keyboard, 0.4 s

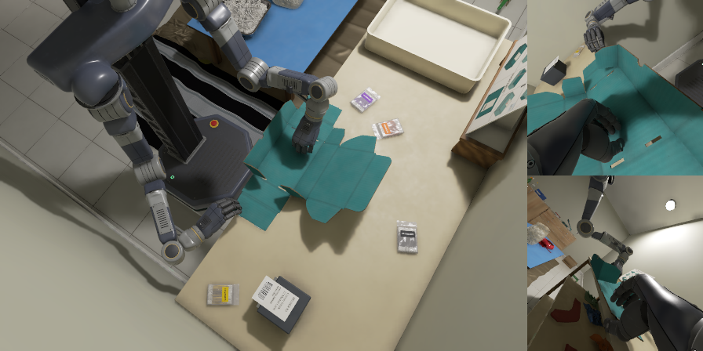R -190 1186 343, 62 69 38, 41 -69 59, 30, tips 15 25 125, 21 69 125, 4 69 126, -12 70 122, -27 72 109. L 54 1176 580, 7 99 11, 53 -13 84, 14, tips 15 -33 124, 21 -61 125, 4 -61 125, -13 -62 122, -28 -64 110. Base. Camera 1194, -7 93 36, 100 7 0

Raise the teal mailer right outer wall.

R> d21 r50 w23 k4 q1 j4 L> z10 middle -1 0 0
